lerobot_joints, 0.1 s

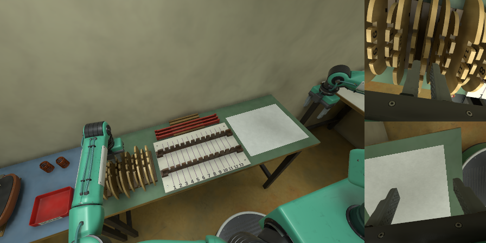R joints 132 71 -124 113 -76 91 -52, 493 -411 980, 0 0 -100, -100 1 0, 82. L joints 110 73 -104 83 95 -96 8, 565 592 962, 0 0 -100, -1 -100 0, 16. Torso joints 529. Base. Camera 106 392 1646, 63 -17 -76, -31 -95 -5
{"right_j1.pos": 132.1, "right_j2.pos": 71.0, "right_j3.pos": -124.1, "right_j4.pos": 112.6, "right_j5.pos": -75.9, "right_j6.pos": 91.0, "right_j7.pos": -51.6, "right_grip.pos": 75, "left_j1.pos": 110.1, "left_j2.pos": 73.5, "left_j3.pos": -103.6, "left_j4.pos": 82.7, "left_j5.pos": 94.6, "left_j6.pos": -96.3, "left_j7.pos": 8.2, "left_grip.pos": 15, "t1.pos": 529.4, "forward.pos": 0.0, "left.pos": 0.0, "turn_left.pos": 0.0}

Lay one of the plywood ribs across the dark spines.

{"right_j1.pos": 132.1, "right_j2.pos": 70.9, "right_j3.pos": -124.0, "right_j4.pos": 112.6, "right_j5.pos": -75.8, "right_j6.pos": 91.1, "right_j7.pos": -51.6, "right_grip.pos": 75, "left_j1.pos": 109.4, "left_j2.pos": 73.7, "left_j3.pos": -103.7, "left_j4.pos": 82.9, "left_j5.pos": 94.6, "left_j6.pos": -95.6, "left_j7.pos": 8.1, "left_grip.pos": 15, "t1.pos": 529.3, "forward.pos": 0.1, "left.pos": 0.1, "turn_left.pos": 0.0}
